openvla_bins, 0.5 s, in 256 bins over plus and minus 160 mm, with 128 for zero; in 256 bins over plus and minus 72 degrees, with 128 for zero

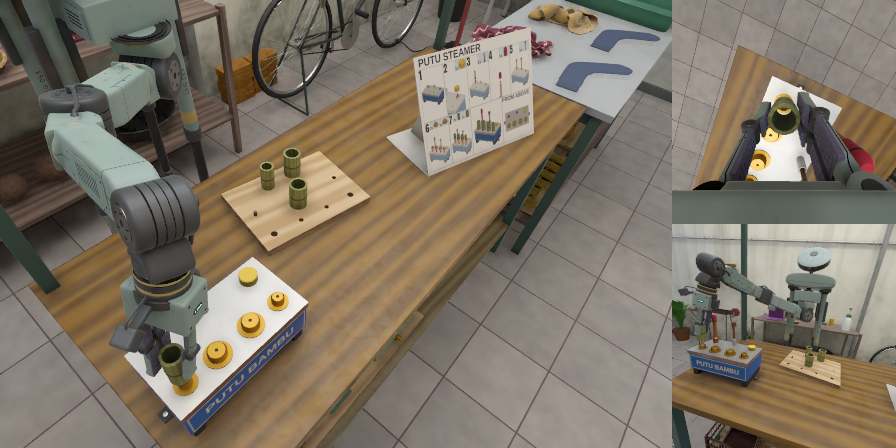R -222 187 589, -14 81 57, -95 -27 14, 32. Base. Camera 781, 7 -66 -75

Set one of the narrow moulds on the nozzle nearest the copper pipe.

128 132 132 128 128 128 59 128 128 128
